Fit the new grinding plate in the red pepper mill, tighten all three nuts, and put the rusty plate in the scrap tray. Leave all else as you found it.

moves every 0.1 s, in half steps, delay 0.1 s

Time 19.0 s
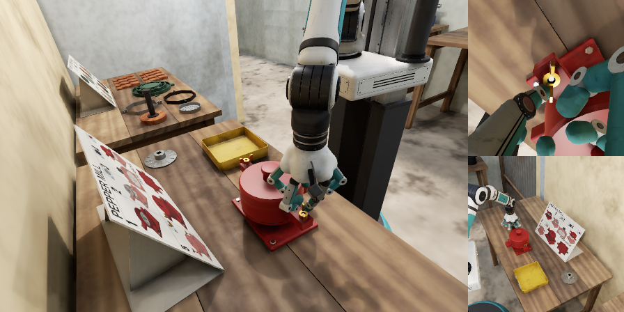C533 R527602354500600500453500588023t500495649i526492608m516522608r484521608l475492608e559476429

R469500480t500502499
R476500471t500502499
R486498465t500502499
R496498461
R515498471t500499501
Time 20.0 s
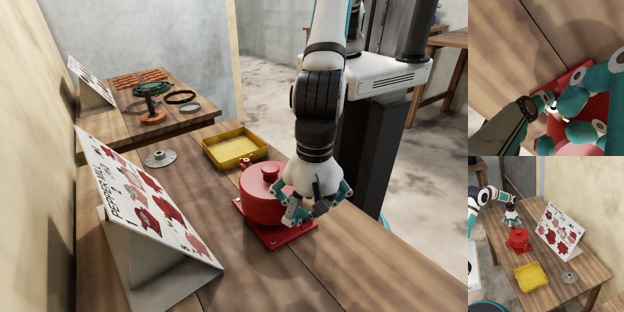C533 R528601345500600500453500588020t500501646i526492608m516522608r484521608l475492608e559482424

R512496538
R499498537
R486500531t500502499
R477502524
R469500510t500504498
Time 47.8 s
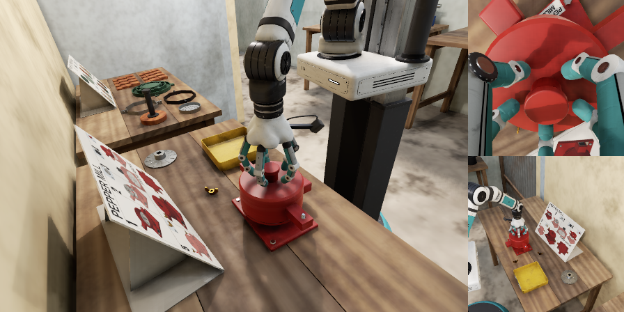C533 R512595376500600500410500456062t500461646i537488647m523532646r477532646l463488647e554467442

hold
Rt500501500i498501500r501499500l502501500
Rt500505500i495502500m497496500r503496500l505502500
Rt500508500i492503500m495494500r505493500l508503500
Rt500510500i490503500m494491500r506492500l510503500
Rt500511500i489503500m493491500r507491500l511503500
Rt500510500i490503500m493491500r507491500l510503500
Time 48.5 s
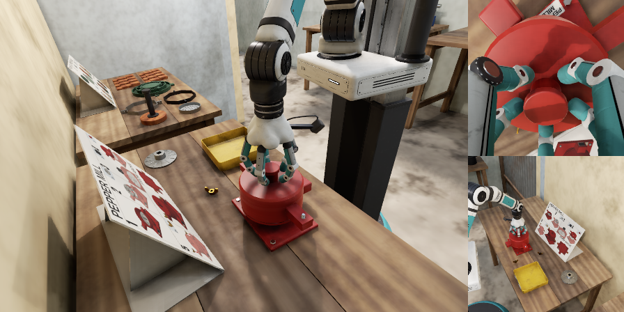C533 R512595376500600500410500456048t500468646i530490647m519526646r481526647l470490647e554467442

Rt500507497i489504495m494491495r507490495l511504495
Rt500517491i476508485m486480486r515479485l525508485
R501496502t500518489i474508483m484478483r517477482l527509482
R501484502i475508484
R503472501t500518490i474509483m483479484r517477482l527510482
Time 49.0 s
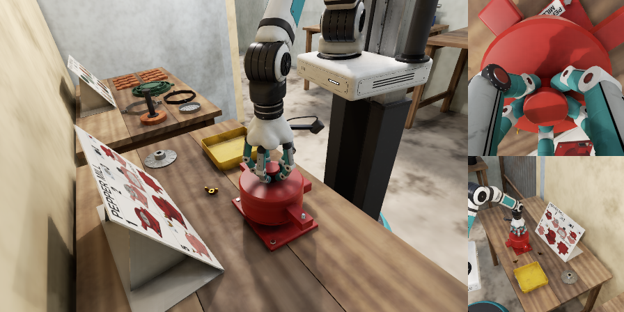C533 R512595376500600500410500456030t500478645i521493645m514519645r486519646l478492646e554467442

R506454500t500521487i471510479m481475480r519473478l531511478
R512438493500502500500t500524485i467511475m479473476r521470474l534512474
R530446478500506500500t500526482i464512471m477470471r523468469l537513469
R549464460498508501500m477470472
R568484444500510500500i465512472r524468470
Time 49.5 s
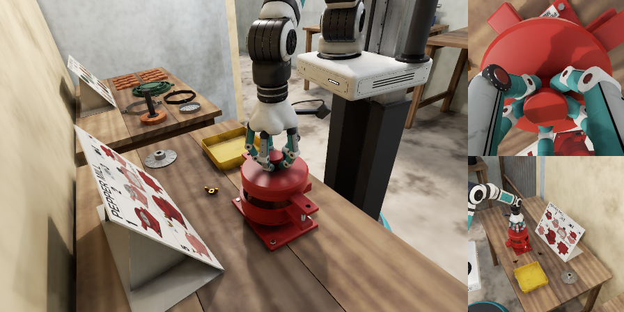C533 R515585373500600500409500458029t500478645i520493645m514518645r486519645l478493645e558463445

R578492434500512500500t500525483
R583496432500512500500
R584496434498512501500
R582496434498512501500
R582496434499512498500
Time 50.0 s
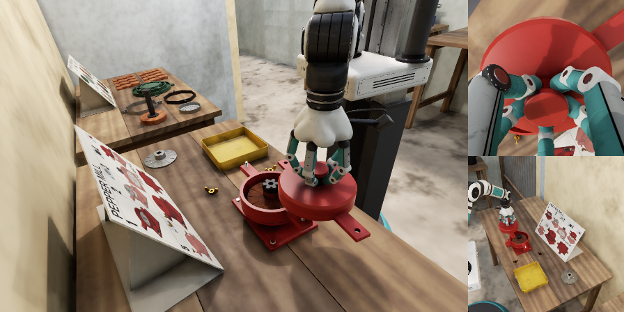C533 R536585355500600500405500468029t500479644i520493645m514518645r486519645l478493645e566467436

R580496435499512498500
R577498438500512500500
R561504451498510501500m476471471l537512470
R542512469
R520520486497502499500
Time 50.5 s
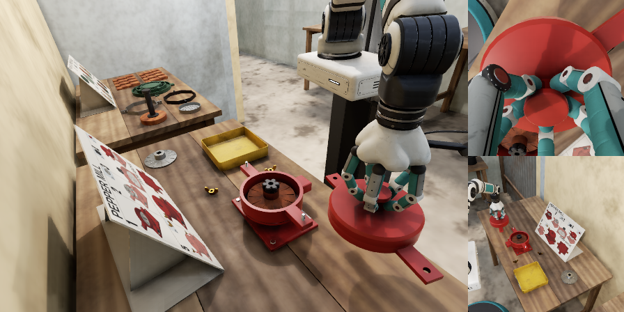C533 R556586337500600501402500479029t500479644i520493645m514518645r486519645l478493645e573475426

R507524497
R501526502
R501528504500500500500
R501528504
R501526504
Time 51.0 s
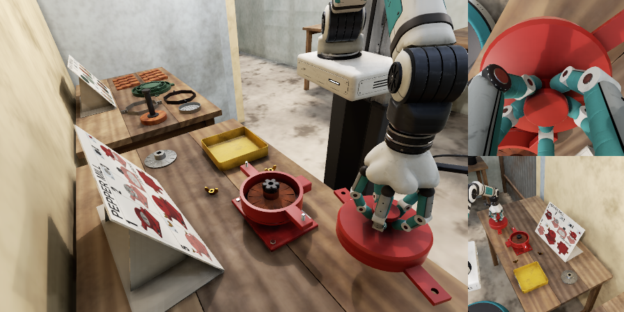C533 R559595335500600500402500480029t500479644i520493645m514519645r486519645l478493645e574479422

R501526502
R501526502
R501528504
R501526504
R501528504
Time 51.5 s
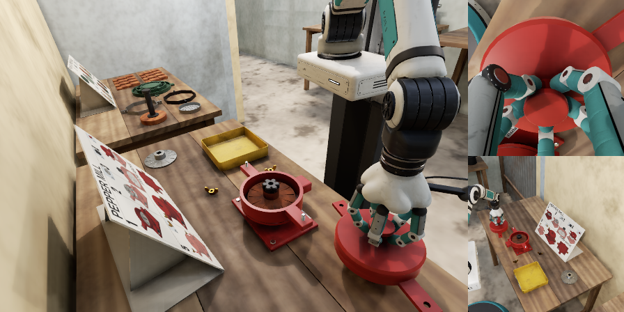C533 R559605335500600500402500480029t500479644i520493645m514519645r486519645l479493645e573484418

R501526502
R501524502t500525484i466513472m475471471r524467469l537513470
R501522504
R501514504
R501506504
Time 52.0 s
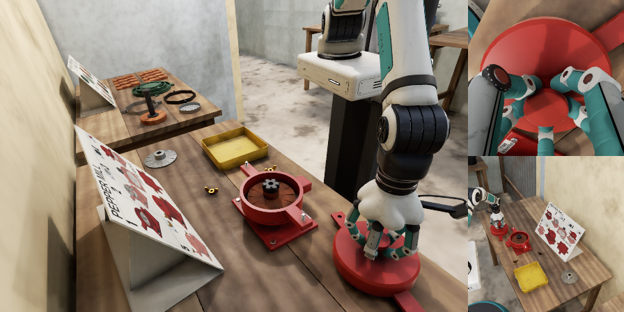C533 R559614335500600500402500480029t500479644i520494645m513519645r486519645l478493645e572489415

R501498502
hold
hold
hold
R501498504t500513493i481507489m486484488r514481487l521507488
R501498504500498500500t500501500i499500500m500499500r500499500l501500500
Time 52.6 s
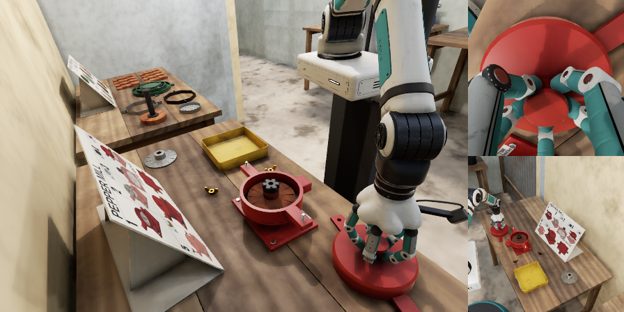C533 R559616335500600500402500480029t500479644i520494645m513519645r486519645l478493645e572490415

Rt500499500i501500500m500501500r500501500l499500500
hold
Rt500500499i500500499m500500499r500500499l500500499
R501496502t500500499i500500499m500500499l500500499
R501488502t500496500i504499500m502503500r498503500l496499500
